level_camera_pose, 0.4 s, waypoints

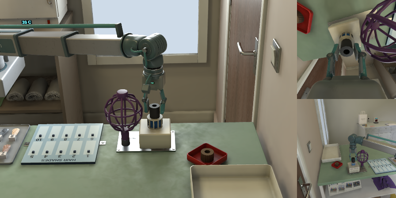R -4 762 1374, 0 100 0, -97 0 23, 42. Camera 899, -2 47 88, 100 3 0
R499690594500600500403500523042

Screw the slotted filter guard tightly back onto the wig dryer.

R499690594500600500417500444042
